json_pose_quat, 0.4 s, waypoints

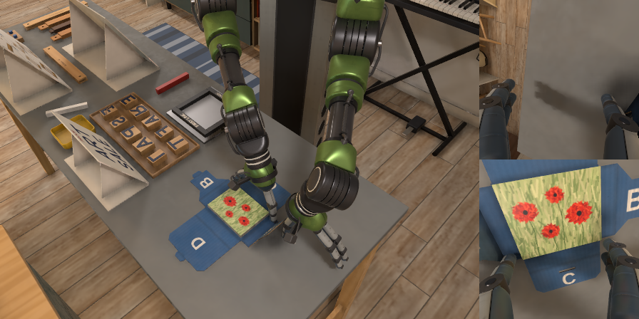R 441 146 26, -6 -14 -99, -38 -91 15, 126, tips 0 -76 145, 12 74 147, -12 73 147. L 512 335 44, 3 24 -97, -11 -96 -25, 126, tips 0 75 146, 12 -74 147, -12 -74 147. Base. Camera 970 445 845, -56 -37 -74, -51 86 -3
{"right": {"position": [0.441, 0.146, 0.026], "rotation": [0.075, 0.977, -0.197, -0.014], "gripper": 0.126, "thumb": [0.000, -0.076, 0.145], "index": [0.012, 0.074, 0.147], "middle": [-0.012, 0.073, 0.147]}, "left": {"position": [0.512, 0.335, 0.044], "rotation": [0.124, -0.991, 0.058, -0.006], "gripper": 0.126, "thumb": [0.000, 0.075, 0.146], "index": [0.012, -0.074, 0.147], "middle": [-0.012, -0.074, 0.147]}, "base": [0.000, 0.000, 0.000]}

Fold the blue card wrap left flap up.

{"right": {"position": [0.441, 0.145, 0.023], "rotation": [0.085, 0.977, -0.197, -0.016], "thumb": [0.000, -0.076, 0.144], "index": [0.012, 0.074, 0.146], "middle": [-0.012, 0.074, 0.147]}, "left": {"position": [0.501, 0.294, 0.054], "rotation": [0.122, -0.991, 0.059, -0.007]}}
